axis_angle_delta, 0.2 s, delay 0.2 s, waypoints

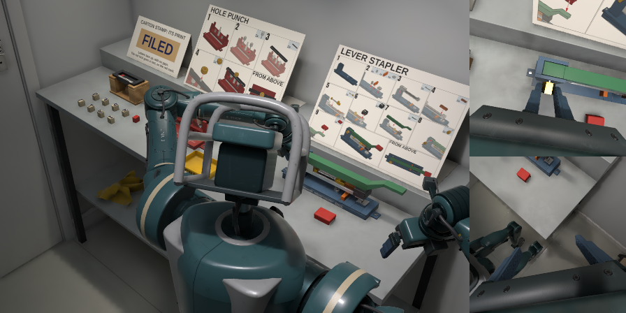R 318 -221 186, 26 33 -91, 80 -59 1, 105. L 525 226 94, 46 0 -89, -1 -100 0, 24. Base. Camera -511 -455 966, 61 54 -58, 66 -75 1

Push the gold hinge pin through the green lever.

right position: 0.1 0.1 0.0; rotation: 0.55 0.37 0.75 0.2
left position: 0.6 0.0 0.0; rotation: -0.06 -1.00 0.00 1.4; gripper: 0.1
base: 0.0 0.0 0.0
